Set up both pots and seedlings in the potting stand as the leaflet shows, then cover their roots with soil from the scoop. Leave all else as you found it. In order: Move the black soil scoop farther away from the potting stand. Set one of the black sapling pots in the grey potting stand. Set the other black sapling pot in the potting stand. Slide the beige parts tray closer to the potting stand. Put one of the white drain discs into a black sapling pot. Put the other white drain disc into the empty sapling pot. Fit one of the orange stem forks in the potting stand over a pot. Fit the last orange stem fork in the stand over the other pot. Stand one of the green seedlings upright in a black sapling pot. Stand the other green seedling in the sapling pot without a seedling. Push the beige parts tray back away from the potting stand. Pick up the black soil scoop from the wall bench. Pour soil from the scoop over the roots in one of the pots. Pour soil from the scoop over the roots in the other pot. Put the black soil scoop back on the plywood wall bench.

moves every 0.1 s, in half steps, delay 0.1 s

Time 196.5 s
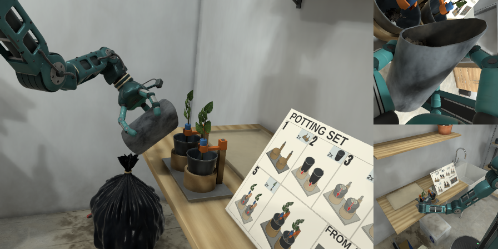C519 R480583490551553432452453426103t500426650i546527653m456526653e419542454

hold
hold
hold
hold
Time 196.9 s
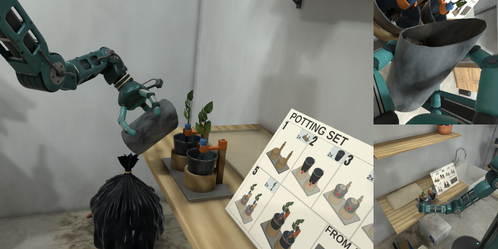C519 R480583490551553432452453426103t500426650i546527653m456526653e419542454

hold
hold
hold
hold
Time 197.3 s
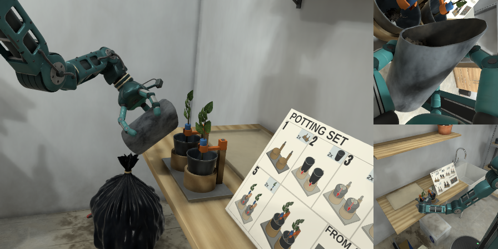C519 R480583490551553432452453426103t500426650i546527653m456526653e419542454

hold
hold
hold
hold
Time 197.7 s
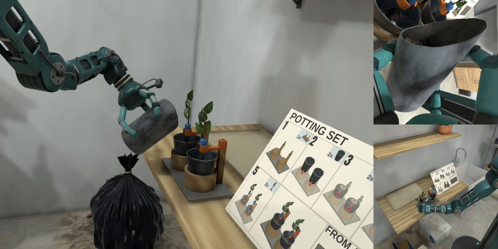C519 R480583490551553432452453426103t500426650i546527653m456526653e419542454

hold
hold
hold
hold
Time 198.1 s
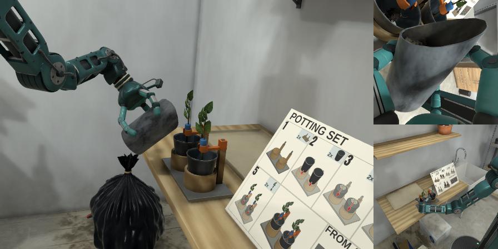C519 R480583490551553432452453426103t500426650i546527653m456526653e419542454

hold
hold
hold
hold
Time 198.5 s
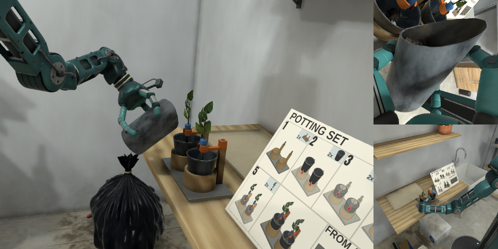C519 R480583490551553432452453426103t500426650i546527653m456526653e419542454

hold
hold
hold
hold
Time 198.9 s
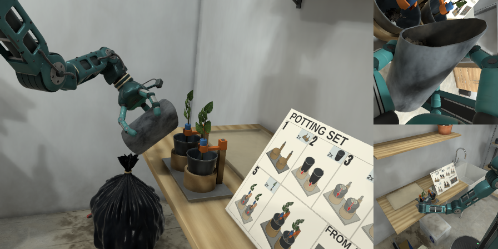C519 R480583490551553432452453426103t500426650i546527653m456526653e419542454

hold
hold
hold
hold
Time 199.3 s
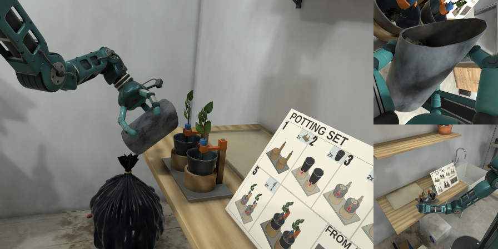C519 R480583490551553432452453426103t500426650i546527653m456526653e419542454

hold
hold
hold
hold
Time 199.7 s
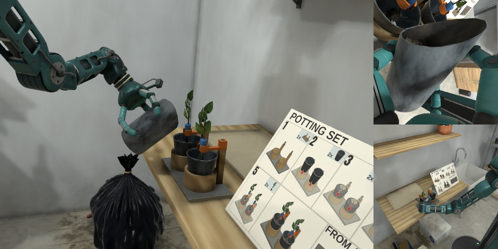C519 R480583490551553432452453426103t500426650i546527653m456526653e419542454

hold
hold
hold
hold
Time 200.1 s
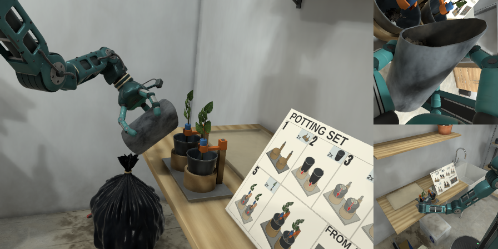C519 R480583490551553432452453426103t500426650i546527653m456526653e419542454

hold
hold
hold
hold
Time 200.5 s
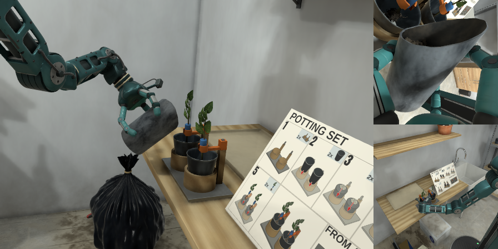C519 R480583490551553432452453426103t500426650i546527653m456526653e419542454

hold
hold
hold
hold
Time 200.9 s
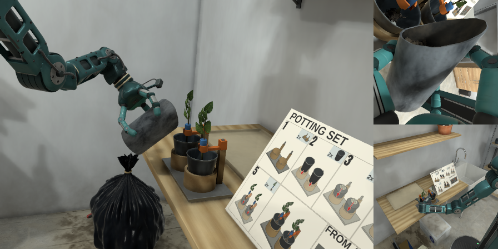C519 R480583490551553432452453426103t500426650i546527653m456526653e419542454

hold
hold
hold
hold
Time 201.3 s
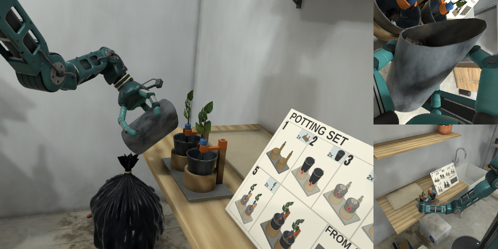C519 R480583490551553432452453426103t500426650i546527653m456526653e419542454

hold
hold
hold
hold
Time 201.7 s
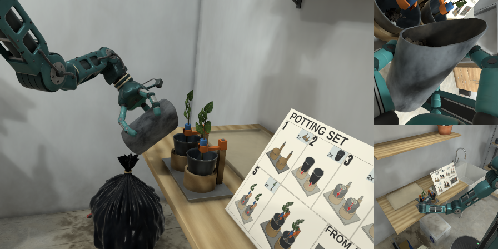C519 R480583490551553432452453426103t500426650i546527653m456526653e419542454

hold
hold
hold
hold
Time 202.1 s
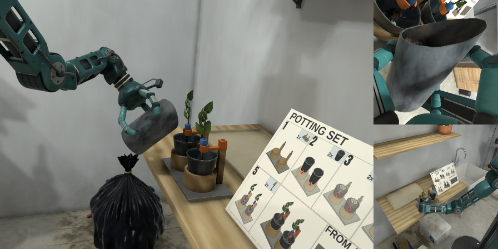C519 R480583490551553432452453426103t500426650i546527653m456526653e419542454

hold
hold
hold
hold
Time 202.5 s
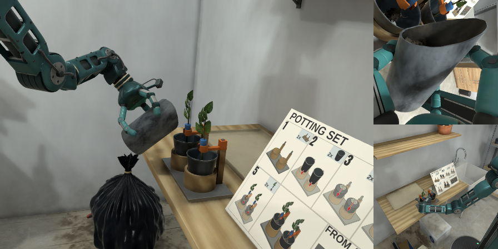C519 R480583490551553432452453426103t500426650i546527653m456526653e419542454

hold
hold
hold
hold
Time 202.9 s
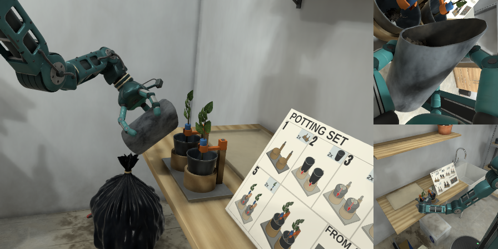C519 R480583490551553432452453426103t500426650i546527653m456526653e419542454

hold
hold
hold
hold
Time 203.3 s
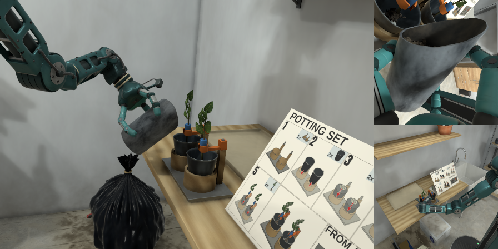C519 R480583490551553432452453426103t500426650i546527653m456526653e419542454

hold
hold
hold
hold
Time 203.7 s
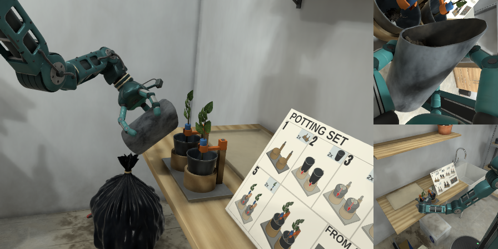C519 R480583490551553432452453426103t500426650i546527653m456526653e419542454

hold
hold
hold
hold
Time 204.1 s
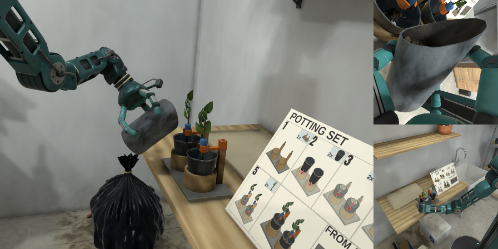C519 R480583490551553432452453426103t500426650i546527653m456526653e419542454

hold
hold
hold
hold
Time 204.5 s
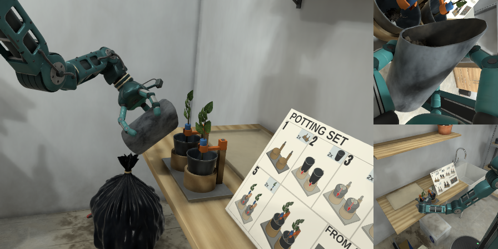C519 R480583490551553432452453426103t500426650i546527653m456526653e419542454

hold
hold
hold
hold
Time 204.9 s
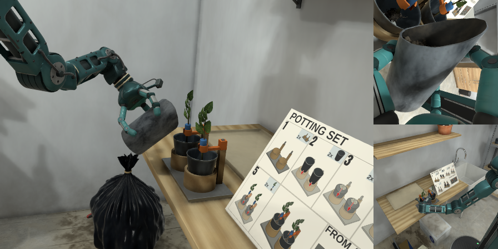C519 R480583490551553432452453426103t500426650i546527653m456526653e419542454

hold
hold
hold
hold
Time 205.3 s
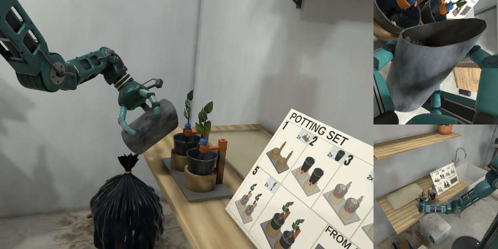C519 R480583490551553432452453426103t500426650i546527653m456526653e419542454

hold
hold
hold
hold
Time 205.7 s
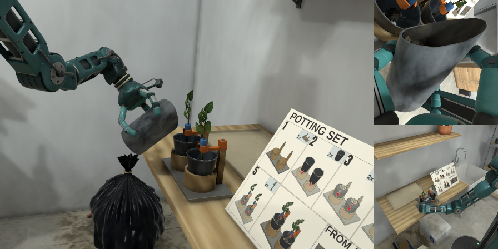C519 R480583490551553432452453426103t500426650i546527653m456526653e419542454

hold
hold
hold
hold
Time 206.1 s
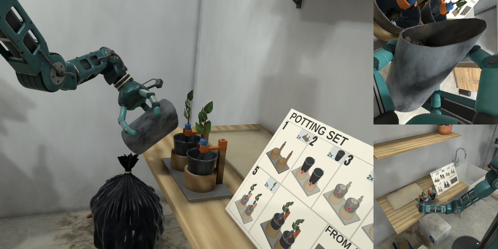C519 R480583490551553432452453426103t500426650i546527653m456526653e419542454

hold
hold
hold
hold
